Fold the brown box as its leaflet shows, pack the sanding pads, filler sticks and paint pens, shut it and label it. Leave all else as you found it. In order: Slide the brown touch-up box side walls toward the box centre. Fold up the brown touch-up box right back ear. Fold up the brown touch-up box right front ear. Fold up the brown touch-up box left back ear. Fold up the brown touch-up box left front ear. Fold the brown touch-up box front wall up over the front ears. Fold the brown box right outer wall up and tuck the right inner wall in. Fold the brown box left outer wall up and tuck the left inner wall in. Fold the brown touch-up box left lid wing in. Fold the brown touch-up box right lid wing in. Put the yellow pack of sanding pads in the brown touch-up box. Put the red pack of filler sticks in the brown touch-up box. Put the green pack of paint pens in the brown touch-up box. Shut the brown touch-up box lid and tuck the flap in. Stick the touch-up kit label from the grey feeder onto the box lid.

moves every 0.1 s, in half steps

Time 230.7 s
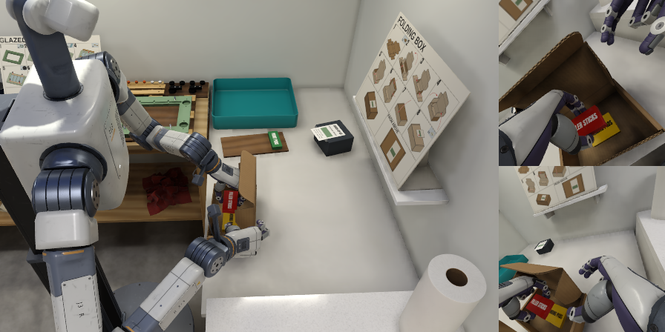C544 R499722420492557581600507505068t515506625i524588625m507588626r490540566l478539559e425703315 L488739458496600500400496504040t515482624i524427626m506427625r490458556l478458551e416720519

L502500501
L500500503
L500500503t502488498r500499500
hold
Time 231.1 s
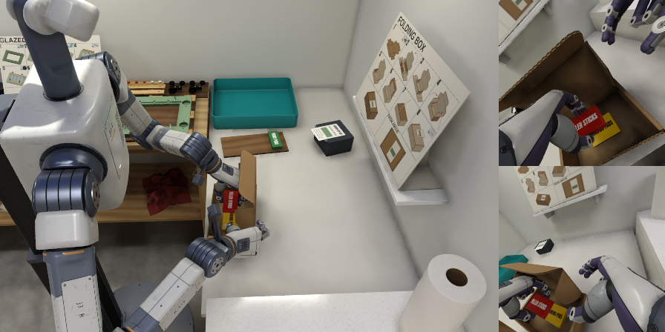C544 R499722420492557581600507505068t515506625i524588625m507588626r490540566l478539559e425703315 L489739459496600500400496504040t515482624i524427626m506427625r490458556l478458551e416720520

hold
L500528500501500496500
L497556500500500493500
L494572501499500494500e463498513
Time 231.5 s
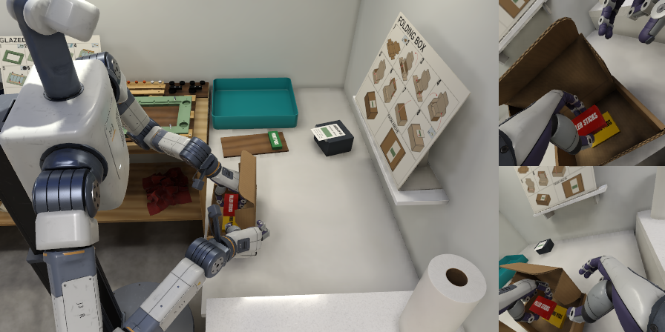C544 R499723420492557582600507505068t515506625i524588625m507588626r490540566l478539559e425703315 L489745459499600500400499505040t516482624i524427626m506427625r490457556l478458551e412720520

L497566500e476498509
L500548500
L501528498
L501518498
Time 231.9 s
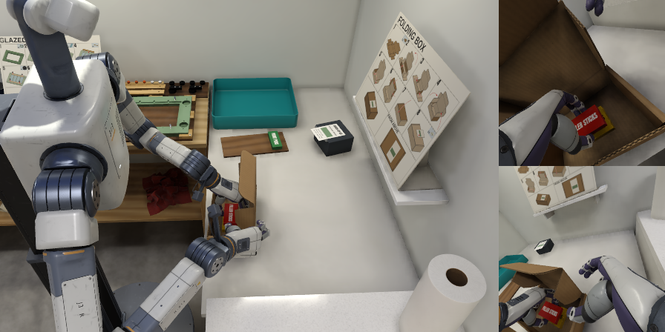C544 R499723420492557581600507505068t515506625i524588625m507588626r490540566l478539559e425703315 L488755459500600500400500504040t516482624i524427626m506427625r490457556l478458551e409720521

L500514500
L499508502t500489498m500505499
hold
hold
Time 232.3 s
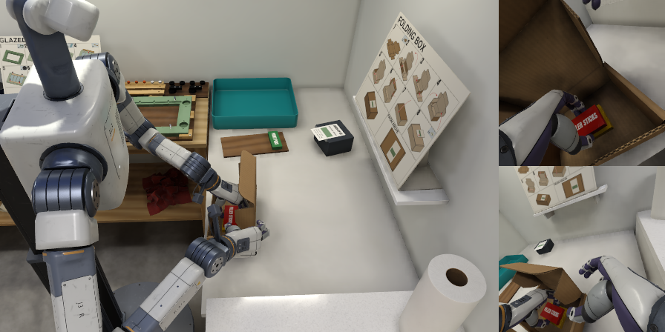C544 R499722420492557581600507505068t515506625i524588625m507588626r490540566l478539559e425703315 L488757459500600500400500505040t516482624i524427626m506427625r490457556l478458551e408720521

hold
L500500500t500494499i500503499m500503499
Lt501500500i500501500m500501500
Lt500502500i500498500m500498500
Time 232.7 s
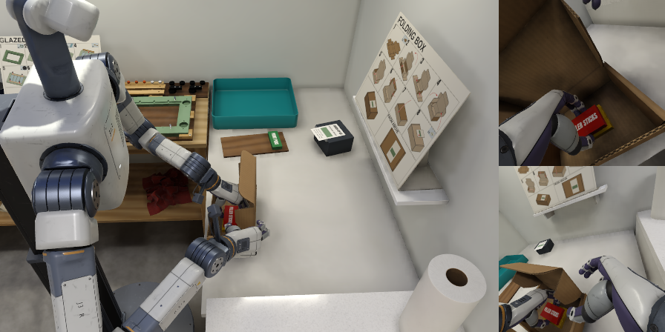C544 R499722420492557581600507505068t515506625i524588625m507588626r490540566l478539559e425703315 L488757459500600500400500504042t516484624i524427626m506427625r490457556l478458551e408720521

Lt500504500i500495500m500495500
Lt500506500i500491500m500491500r500501502l500501501
Lt499505500m500493500r500500504l501503503
Lt499501500i500496500r500501504l501502505
